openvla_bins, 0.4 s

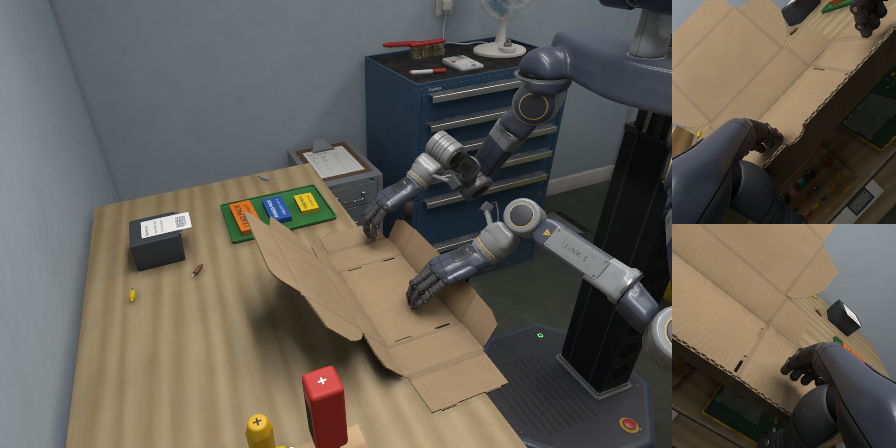R 127 24 1155, -12 87 48, -92 8 -38, 72, tips 15 4 125, 21 90 126, 4 91 126, -13 92 121, -27 93 108. L 212 151 991, -12 85 52, 99 5 14, 96, tips 16 12 123, 21 -106 124, 4 -107 124, -13 -107 122, -28 -104 102. Base. Camera 1480, -6 -84 -54

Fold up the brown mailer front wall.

103 135 119 128 130 129 192 128 128 128 128 128 128 128 128 128 128 128 128 128 128 128 129 130 117 131 178 137 255 127 129 128 128 128 128 128 129 129 128 128 128 128 128 128 128 128 128
